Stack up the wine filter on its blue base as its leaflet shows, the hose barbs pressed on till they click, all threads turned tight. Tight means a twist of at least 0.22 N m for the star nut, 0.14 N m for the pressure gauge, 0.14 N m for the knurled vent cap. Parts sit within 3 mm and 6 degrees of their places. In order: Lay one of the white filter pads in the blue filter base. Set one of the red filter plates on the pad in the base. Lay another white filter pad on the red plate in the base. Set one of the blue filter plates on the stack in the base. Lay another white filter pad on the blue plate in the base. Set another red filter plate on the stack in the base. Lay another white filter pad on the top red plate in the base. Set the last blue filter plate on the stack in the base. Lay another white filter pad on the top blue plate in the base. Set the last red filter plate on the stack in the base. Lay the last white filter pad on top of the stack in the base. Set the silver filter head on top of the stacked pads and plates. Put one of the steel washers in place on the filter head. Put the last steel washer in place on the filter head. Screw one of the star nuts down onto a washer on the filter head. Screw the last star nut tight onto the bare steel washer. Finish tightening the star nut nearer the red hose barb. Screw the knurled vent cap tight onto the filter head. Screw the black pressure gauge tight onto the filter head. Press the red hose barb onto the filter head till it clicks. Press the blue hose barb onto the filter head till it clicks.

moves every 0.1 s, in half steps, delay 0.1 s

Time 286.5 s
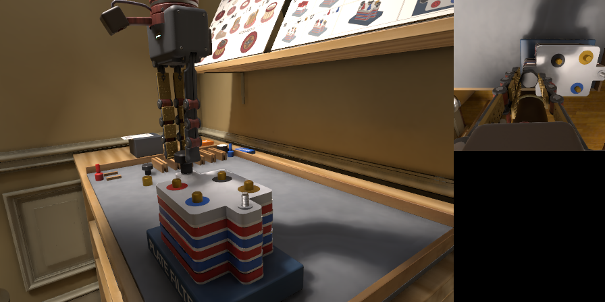C513 R486520348500600500547500412032e452354326

R500498497499618499500
R500498497499590499500
R500498497499560499500
R500498497499544499500
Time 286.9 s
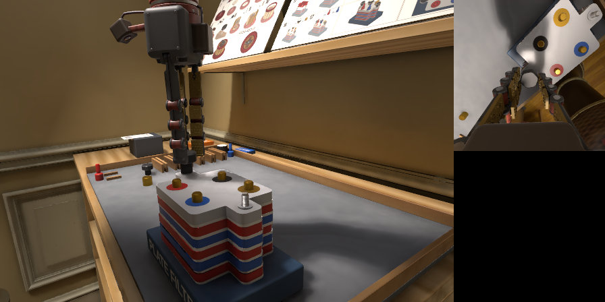C513 R486520348500600500477500403032e452354326

R500498497499540499500
R500498497500540500500
R500498497500546500500
R500498497499572499500
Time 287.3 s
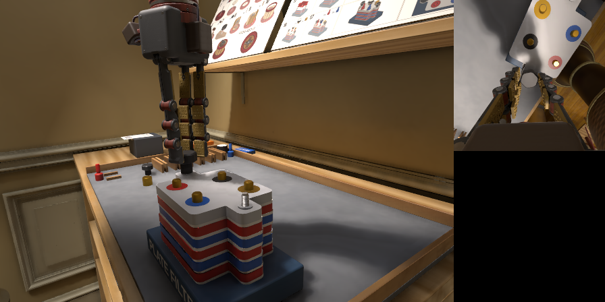C513 R486520348500600500450500414032e452354326

R500498497497600500500
R499498499499618501500
R499498499500622500500
R499498499500622500500
